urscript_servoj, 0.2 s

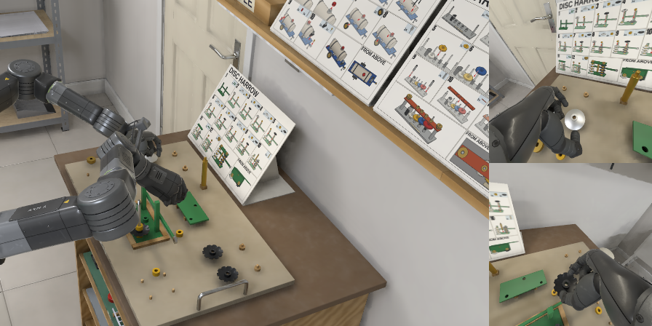R joints 123 30 -111 110 -116 80 -43, 558 -101 180, 31 29 -90, 71 -71 1, 22, tips 15 20 124, 15 69 125, 6 45 63, -10 43 56, -22 42 51. L joints 99 42 -100 100 46 -72 122, 622 192 79, 30 -30 -91, -71 -70 0, 34, tips 15 -13 110, 15 -80 111, 6 -43 74, -10 -40 66, -21 -39 59. Torso joints 215. Base. Camera 64 -1255 1157, 43 70 -56, 88 -46 9
servoj([2.1520, 0.5310, -1.9324, 1.9256, -2.0247, 1.3943, -0.7555]) # right
rq_move(197) # right
set_thumb([0.015, 0.020, 0.124]) # right
set_index([0.015, 0.069, 0.125]) # right
set_middle([0.006, 0.045, 0.063]) # right
set_ring([-0.010, 0.043, 0.056]) # right
set_little([-0.022, 0.042, 0.051]) # right
servoj([1.7333, 0.7327, -1.7511, 1.7418, 0.8073, -1.2545, 2.1256]) # left
rq_move(165) # left
set_thumb([0.015, -0.013, 0.110]) # left
set_index([0.015, -0.080, 0.111]) # left
set_middle([0.006, -0.043, 0.074]) # left
set_ring([-0.010, -0.040, 0.066]) # left
set_little([-0.021, -0.039, 0.059]) # left
set_torso([0.215])
set_base([0.000, 0.000, 0.0000])

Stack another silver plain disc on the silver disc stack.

servoj([2.1886, 0.4941, -1.8864, 2.0113, -1.9658, 1.4769, -0.6754]) # right
rq_move(237) # right
set_thumb([0.016, 0.032, 0.122]) # right
set_index([0.017, 0.058, 0.123]) # right
set_little([-0.021, 0.042, 0.051]) # right
servoj([1.6993, 0.7169, -1.7533, 1.6840, 0.7863, -1.2179, 2.1195]) # left
set_thumb([0.015, -0.013, 0.109]) # left
set_middle([0.006, -0.044, 0.073]) # left
set_little([-0.021, -0.038, 0.058]) # left
set_base([0.000, 0.000, 0.0001])
